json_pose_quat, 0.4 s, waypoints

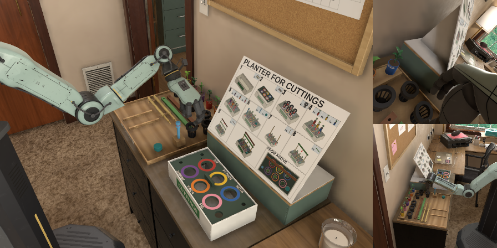R 375 -541 864, -3 -3 -100, -66 -75 4, 56, tips 19 19 148, 31 94 150, 8 93 150, -14 48 79. Base. Camera -651 -656 1604, 79 10 -60, 11 -99 -2
{"arm": {"position": [0.375, -0.541, 0.864], "rotation": [0.018, 0.936, -0.352, -0.009], "gripper": 0.056, "thumb": [0.019, 0.019, 0.148], "index": [0.031, 0.094, 0.150], "middle": [0.008, 0.093, 0.150], "ring": [-0.014, 0.048, 0.079]}, "base": [0.000, 0.000, 0.000]}

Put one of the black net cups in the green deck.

{"arm": {"position": [0.377, -0.544, 0.835], "ring": [-0.014, 0.049, 0.079]}}
